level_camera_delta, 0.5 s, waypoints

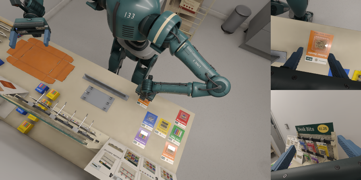R -379 467 389, 17 -1 -98, -98 -1 -17, 110. L 132 821 316, 7 99 13, 86 0 -51, 66. Base. Camera 878, 8 91 40, 100 -9 0

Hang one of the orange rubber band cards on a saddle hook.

R500500500 L518504512508500495500
